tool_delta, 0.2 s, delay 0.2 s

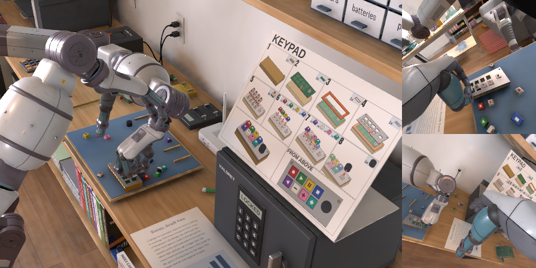R -163 678 1009, 0 100 0, 92 0 40, 119, tips 21 -14 152, 30 130 154, 6 130 155. L -183 952 1150, -2 100 -1, 79 2 62, 0, tips 24 -49 133, 28 -68 135, 9 -56 79. Camera 1018, 1 57 82, 100 -1 0

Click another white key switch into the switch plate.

R500500500 L501501503499501502500t501495498i501504498m500500500
